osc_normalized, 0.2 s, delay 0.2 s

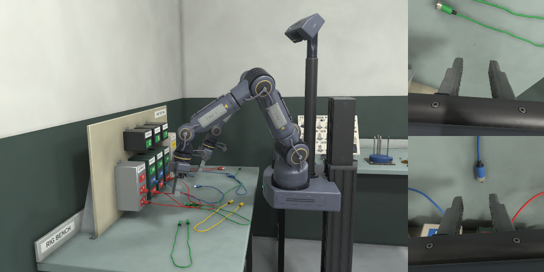R 513 -133 103, 35 8 -93, -25 97 -1, 34. L 487 427 163, 20 9 -98, -42 91 0, 34. Base. Camera 142 1599 574, 19 -97 -16, -98 -19 -2

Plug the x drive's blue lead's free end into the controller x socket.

[-0.004, 0.003, -0.025, -0.001, 0.002, 0.007, 0.37, 0.000, 0.000, 0.000, 0.000, 0.000, 0.000, 0.38, 0.000, 0.000, 0.000]
